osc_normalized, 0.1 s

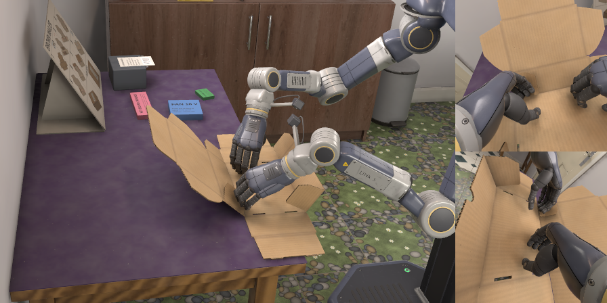R 563 -60 17, 0 0 -100, 47 88 0, 29, tips 15 23 123, 20 67 124, 4 68 124, -13 71 122, -28 73 110. L 598 74 34, 6 -45 -89, -99 -13 0, 36, tips 15 -21 124, 21 -72 125, 4 -72 125, -13 -73 122, -28 -75 109. Base. Camera 968 1250 876, -21 -83 -51, -98 21 7

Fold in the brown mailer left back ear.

[0.000, 0.000, 0.000, 0.000, 0.000, 0.000, 0.70, 0.000, 0.000, 0.000, 0.000, 0.000, 0.000, 0.000, 0.000, 0.000, 0.000, 0.000, 0.000, 0.000, 0.000, 0.000, 0.000, 0.000, 0.000, 0.000, 0.000, 0.000, 0.25, 0.000, 0.000, 0.000, 0.000, 0.000, 0.000, 0.000, 0.000, 0.000, 0.000, 0.000, 0.000, 0.000, 0.000, 0.000, 0.000, 0.000, 0.000]
